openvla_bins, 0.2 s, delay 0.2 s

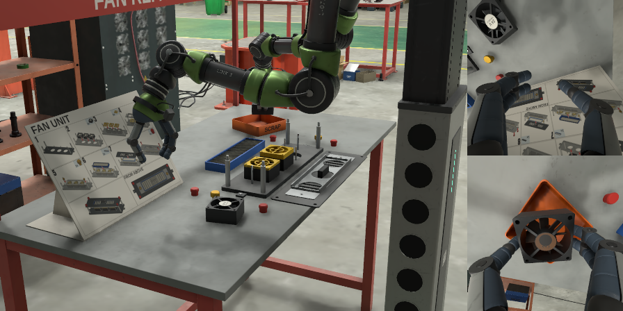R 110 -197 2265, 1 95 32, -9 32 -94, 74, tips 0 -45 145, 12 46 147, -12 46 147. L -195 -3 1476, 2 95 32, -80 21 -56, 44, tips 0 31 145, 12 -30 146, -12 -30 146. Base. Camera 647, -1 -95 -32

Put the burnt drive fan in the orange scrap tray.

129 128 128 128 128 128 121 128 128 128 128 128 128 128 128 128 129 128 128 128 128 128 89 128 128 128 128 128 128 128 128 128 130 129 128
